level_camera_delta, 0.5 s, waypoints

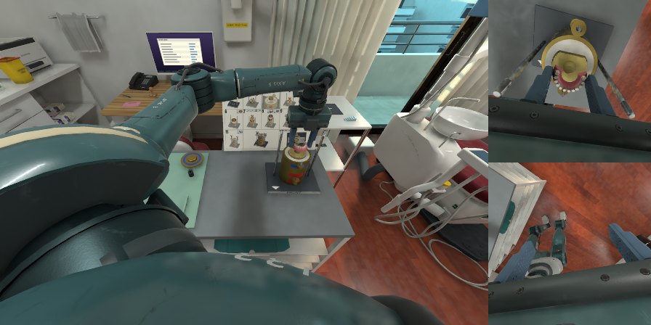R 455 60 -29, 0 100 0, 74 0 -67, 110. L 183 358 447, 1 100 0, 100 -1 -1, 50. Base. Head 42 45. Camera 535, 0 71 71, 100 0 0

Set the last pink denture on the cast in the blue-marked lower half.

R500500500 L500511501500501500498 B500500500
